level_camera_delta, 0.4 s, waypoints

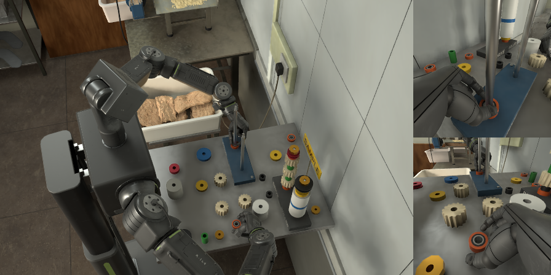R 44 1462 685, -59 78 23, 36 0 93, 28, tips 13 11 105, 13 67 105, 5 37 63, -8 34 56, -17 33 50. L 54 1436 1013, -21 77 -60, -94 1 35, 8, tips 18 -24 104, 15 -51 104, 6 -38 52, -9 -36 47, -19 -35 43. Base. Camera 1476, -3 81 59, 100 4 0

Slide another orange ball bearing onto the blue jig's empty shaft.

R502501501500500500483t500513500i500488500m500500500r500500500l500500500 L498503499501500501492t495501499i499495500m499501506r500501503l501502503 B500500500
